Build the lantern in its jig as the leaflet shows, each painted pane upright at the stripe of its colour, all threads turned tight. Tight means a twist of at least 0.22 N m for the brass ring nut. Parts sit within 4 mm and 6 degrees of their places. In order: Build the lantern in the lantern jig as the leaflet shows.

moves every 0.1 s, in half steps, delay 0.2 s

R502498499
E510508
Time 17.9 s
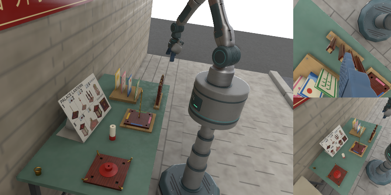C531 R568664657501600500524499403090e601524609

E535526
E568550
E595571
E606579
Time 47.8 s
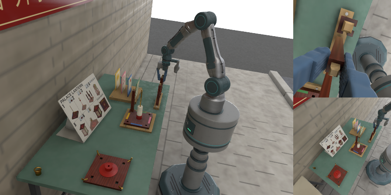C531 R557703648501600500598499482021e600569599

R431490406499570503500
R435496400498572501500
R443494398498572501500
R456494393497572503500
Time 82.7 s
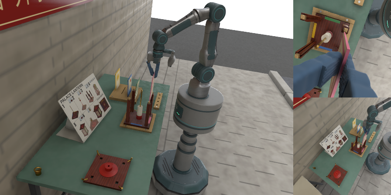C531 R531662575500600500598500482003e612557606

R502508500
R502506502
R502502502
hold
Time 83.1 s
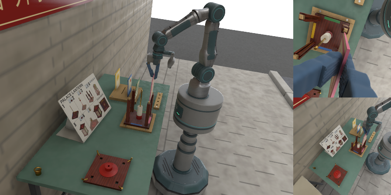C531 R531664575500600500598500482003e611557606

hold
R502518502
R502542502
R502564500
R500576500500502500500
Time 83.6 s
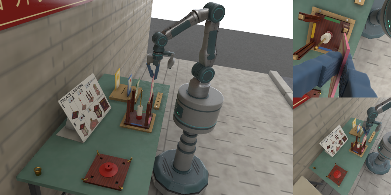C531 R532666575500600500598500482003e610557606

R502584500
R502584502
R502584502
R502582502
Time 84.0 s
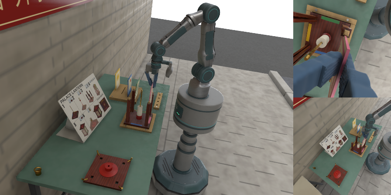C531 R531685575501600501598499481003e598560601

R502578502
R502566500
R502546502
R502526502
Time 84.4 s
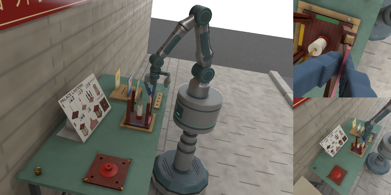C531 R531700575501600501598499481003e588563597

R502510502
hold
hold
R502500502500500500510
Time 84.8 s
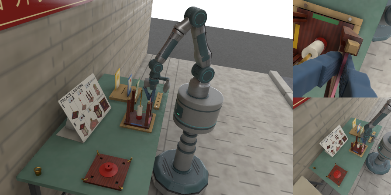C531 R532708575501600500598499481003e582565595

R504500501
hold
R504498499
hold
